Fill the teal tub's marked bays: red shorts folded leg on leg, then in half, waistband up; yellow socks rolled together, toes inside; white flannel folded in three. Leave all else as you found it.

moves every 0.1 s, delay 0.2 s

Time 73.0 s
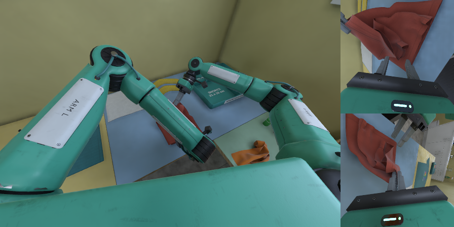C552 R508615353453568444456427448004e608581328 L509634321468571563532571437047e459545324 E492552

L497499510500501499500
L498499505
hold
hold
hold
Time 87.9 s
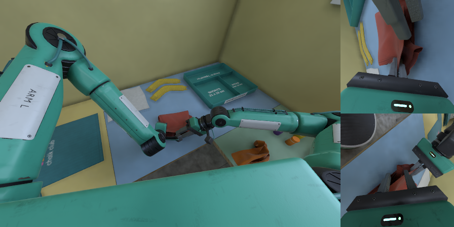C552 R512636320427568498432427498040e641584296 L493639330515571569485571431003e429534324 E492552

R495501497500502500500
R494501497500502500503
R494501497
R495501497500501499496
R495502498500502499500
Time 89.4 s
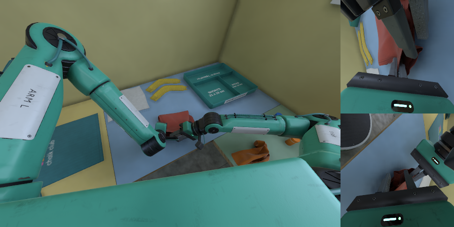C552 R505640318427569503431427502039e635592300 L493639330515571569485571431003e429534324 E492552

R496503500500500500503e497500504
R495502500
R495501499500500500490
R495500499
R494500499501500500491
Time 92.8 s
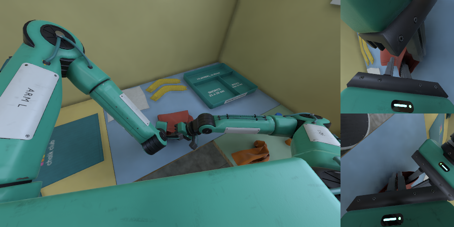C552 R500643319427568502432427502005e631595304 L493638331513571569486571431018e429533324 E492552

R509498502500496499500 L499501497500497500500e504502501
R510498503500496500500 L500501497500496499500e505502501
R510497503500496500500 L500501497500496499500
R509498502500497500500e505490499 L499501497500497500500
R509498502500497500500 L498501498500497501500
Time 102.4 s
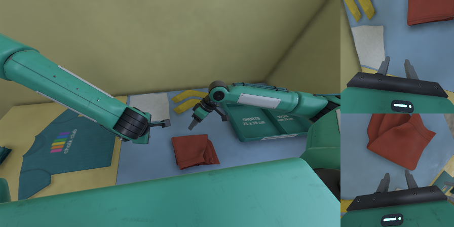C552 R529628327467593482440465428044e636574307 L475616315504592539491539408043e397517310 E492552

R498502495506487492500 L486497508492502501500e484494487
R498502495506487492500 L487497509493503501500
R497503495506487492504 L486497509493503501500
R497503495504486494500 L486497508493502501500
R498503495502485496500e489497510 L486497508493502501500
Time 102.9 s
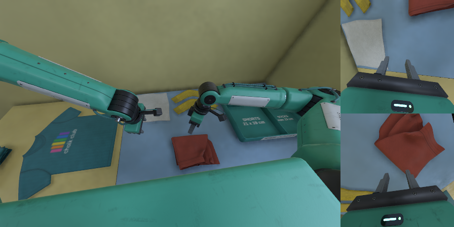C552 R528629324486598488457483411052e628573315 L468615320503597526486526404047e387514303 E492552

R499505494501484497500 L487497508493502502500
R498506495500483498504 L487497508493502502504
R498507495499483499500 L486497508493502501500
R498507495499484499500 L486496508493502501500
R498508495500485499500 L488497507493502501500
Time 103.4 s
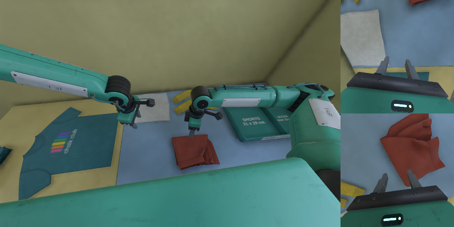C552 R527632322496599487485487402056e622573320 L461613325502599512482512402051e381515298 E492552

R499507496500487499500 L489498507494502501500
R500505496500490499500 L492498505496502501500
R499503497500493499505 L494498503497501501500
R499502498 L497498501499500500503
L499499500500500500500
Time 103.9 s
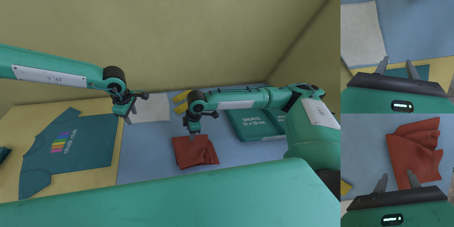C552 R527636320501599486509486401056e619575323 L455612329500600501478501402051e377518297 E492552

R500499499500500500497 L500499499500500500495
hold
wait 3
R500500499
R500501499
R500503499
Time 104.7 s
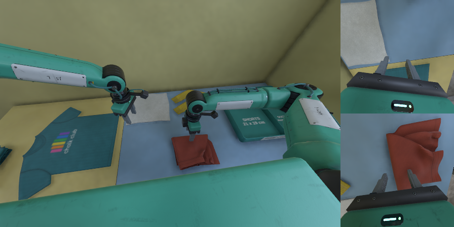C552 R526637320502599486511486402058e618575323 L455612330500600500478500402049e376518297 E492552

R500504499
R500505499
R501505499
R501505498
R500505498
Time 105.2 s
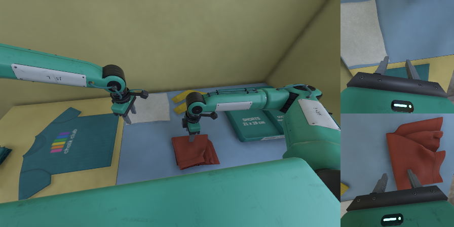C552 R527639320502599486511486402058e618576323 L455612330500600500478500402049e376518297 E492552

R500505499
R500505499
R500505499
R500505499
R500504499
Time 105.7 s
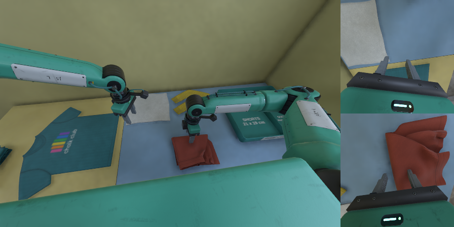C552 R527642320502599486511486402058e618578322 L455612330500600500478500402049e376518297 E492552

R500504499
R500505498
R500505498
R500505499
R500505499
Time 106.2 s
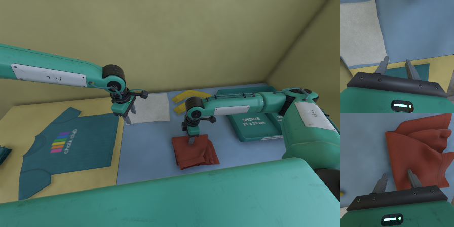C552 R527645319502599486511486402058e618580322 L455612330500600500478500402049e376518297 E492552

R500504498
R500499499
hold
hold
hold
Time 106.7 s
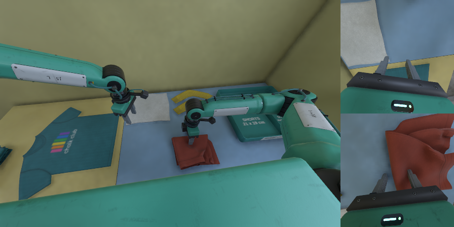C552 R527646320502599486511486402058e618580322 L455612330500600500478500402049e376518297 E492552

hold
hold
R500500499
R500501499
hold
R500502499
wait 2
R500502498500500500489
R500502497
R500502495500500500480
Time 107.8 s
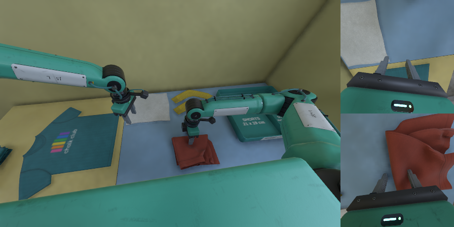C552 R527647320502599486511486402058e618581322 L455612330500600500478500402049e376518297 E492552

R501501495
R501502495500500500490
R501502494500500500490
R501502495501500500490
R501502494500500500490
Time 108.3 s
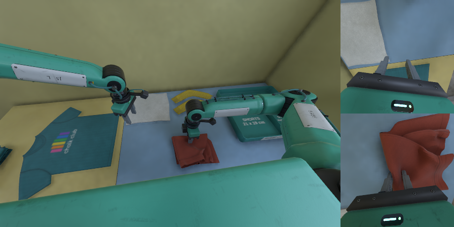C552 R527646318502599486511486402027e618581322 L455612330500600500478500402049e376518297 E492552

R501502494500500500491
R501502494500500500491
R501503494500500500494
R501502496500500500494
R500502497500500500495
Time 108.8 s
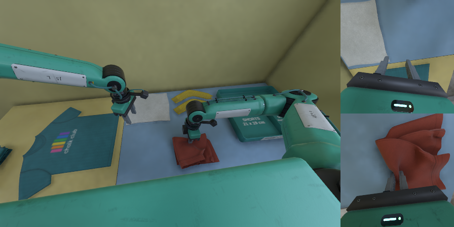C552 R527646316501599486511486402012e619581321 L455612330500600500478500402049e377518297 E492552

R500503498
hold
R501502498
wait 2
R500499498
R501495498
R501489498500499499500
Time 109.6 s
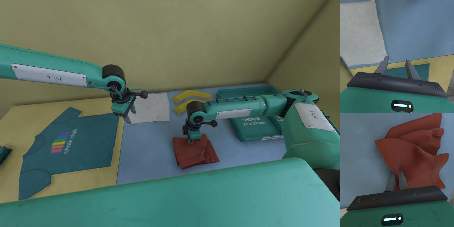C552 R527646315501599486511486401011e619581321 L455612330500600500478500402049e376518297 E492552

R501484498
R501483497
R501483498
R502483498
R502483499501500500500
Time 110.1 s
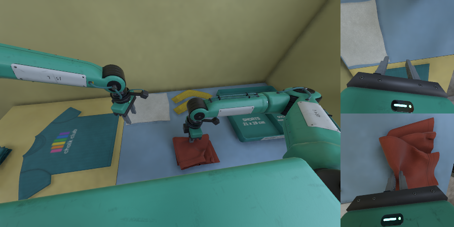C552 R528640314502599486511486402010e619578322 L455612330500600500478500402049e376518297 E492552

R502482499502500500500
R503483499503500500500
R504483498
R504483499502500500500
R503485499503500500500
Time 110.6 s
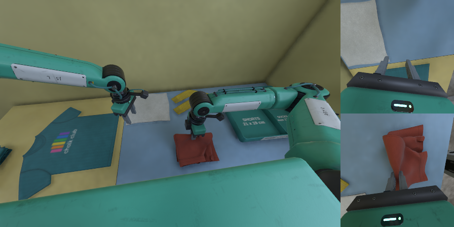C552 R529629314502599489511489401010e621573321 L455612330500600500478500402049e376518297 E492552

R503487498
R503489499501500500500
R502492500
R501496499501500500500
hold
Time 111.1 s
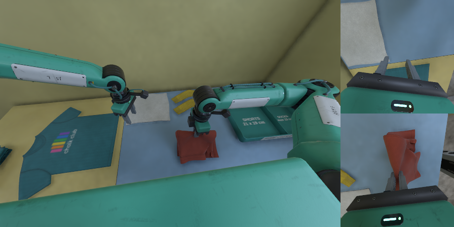C552 R531623314502600492511492401010e623569321 L455612330500600500478500402049e376518297 E492552

R500499499
hold
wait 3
R501499499
hold
hold
